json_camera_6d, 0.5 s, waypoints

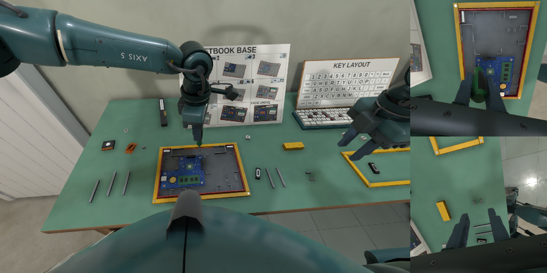R 366 32 408, 0 67 74, 9 74 -66, 34. L -20 -9 475, 1 67 75, -16 74 -66, 22. Base. Head -5 48. Camera 1299, 0 -67 -74
{"right": {"position": [0.366, 0.032, 0.408], "rotation": [0.996, -0.066, 0.060, 0.089, 0.742, -0.664], "gripper": 0.034}, "left": {"position": [-0.020, -0.009, 0.475], "rotation": [0.986, 0.117, -0.115, -0.164, 0.737, -0.656], "gripper": 0.022}, "base": [0.000, 0.000, 0.000], "head": [-0.085, 0.837]}

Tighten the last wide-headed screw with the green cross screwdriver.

{"right": {"position": [0.366, 0.032, 0.408], "rotation": [0.996, -0.066, 0.060, 0.089, 0.742, -0.665], "gripper": 0.034}, "left": {"position": [-0.019, -0.009, 0.477], "rotation": [0.205, 0.726, -0.657, -0.979, 0.156, -0.133], "gripper": 0.000}, "base": [0.000, 0.000, 0.000], "head": [-0.085, 0.837]}
